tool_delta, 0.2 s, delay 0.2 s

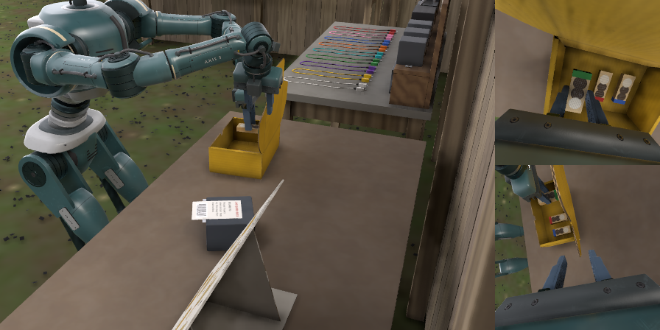R 36 505 1260, 7 93 37, 96 4 -27, 42. L 15 661 1509, 9 100 -3, -27 0 -96, 32. Base. Camera 747, 0 47 88, 100 -1 0

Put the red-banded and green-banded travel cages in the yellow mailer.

L495502557499500499498 B500500500
